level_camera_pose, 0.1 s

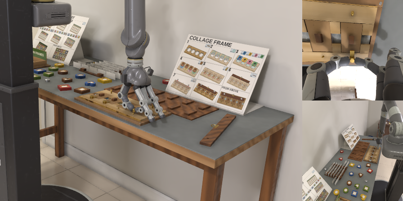R -31 506 1387, 4 100 -4, 75 -6 -66, 12, tips 0 -20 157, 30 111 169, 0 15 160, -30 113 167. Base. Camera 539, 2 32 95, 100 -6 0
R492627597504600496575494434012t500500500i500500500m500500500r500500500 B500500500

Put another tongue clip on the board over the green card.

R492627597504600496575494434000t500502499i500503498m500497498
